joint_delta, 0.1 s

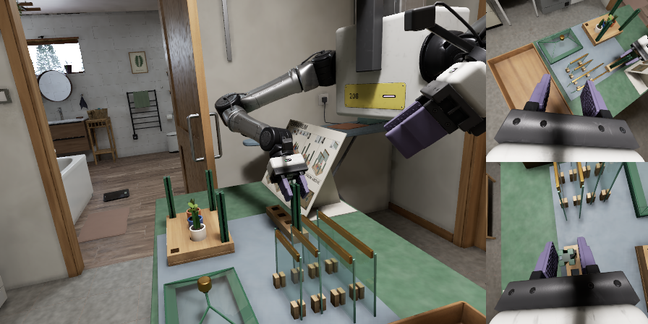R joints 70 35 -102 123 -133 37 23, 382 15 149, 14 69 -71, 98 -20 0, 36. L joints -14 121 -6 116 -9 23 -78, 475 373 362, 49 -59 -64, -77 -64 -1, 53. Torso joints 421. Camera 827 622 450, -43 -87 -26, -88 46 -9

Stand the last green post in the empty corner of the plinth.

R487491501486490498499500
